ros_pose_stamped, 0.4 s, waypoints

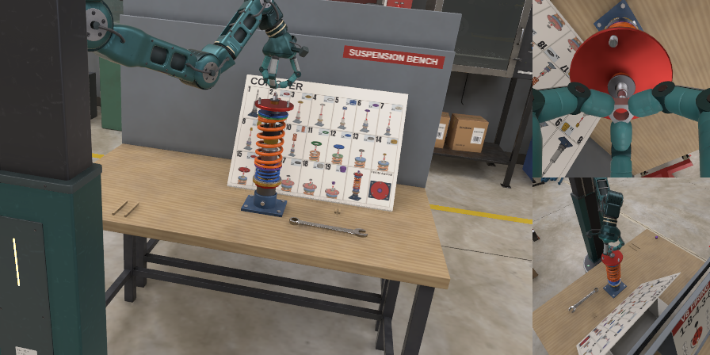R 564 -336 382, 0 0 -100, -42 91 0, 14, tips 0 -16 135, 14 8 135, -13 8 135. Base. Camera -887 -551 692, 92 14 -37, 18 -98 9
pose: {position: {x: 0.5644, y: -0.3356, z: 0.3821}, orientation: {x: 0.216, y: -0.976, z: 0.001, w: 0.002}}
gripper: {position: 0.0143}
thumb: {thumb_x: 0.0000, thumb_y: -0.0156, thumb_z: 0.1353}
index: {index_x: 0.0135, index_y: 0.0078, index_z: 0.1353}
middle: {middle_x: -0.0132, middle_y: 0.0076, middle_z: 0.1354}
base: {forward: 0.0000, left: 0.0000, turn_left: 0.000}

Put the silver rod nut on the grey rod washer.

pose: {position: {x: 0.5650, y: -0.3342, z: 0.3670}, orientation: {x: 0.216, y: -0.976, z: 0.001, w: -0.003}}
gripper: {position: 0.0000}
thumb: {thumb_x: 0.0000, thumb_y: -0.0115, thumb_z: 0.1331}
index: {index_x: 0.0063, index_y: 0.0033, index_z: 0.1302}
middle: {middle_x: -0.0058, middle_y: 0.0029, middle_z: 0.1296}
